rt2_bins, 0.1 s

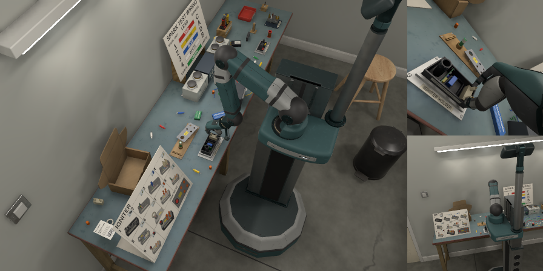R 10 -357 55, -11 2 -99, -1 -100 -2, 19, tips 15 24 124, 16 70 125, 6 46 63. Base. Camera 1026 48 1614, -52 -24 -82, -41 91 0

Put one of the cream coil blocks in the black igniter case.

0 128 128 128 128 128 128 211 128 125 128 128 131 128 128 128 128 128 128 128
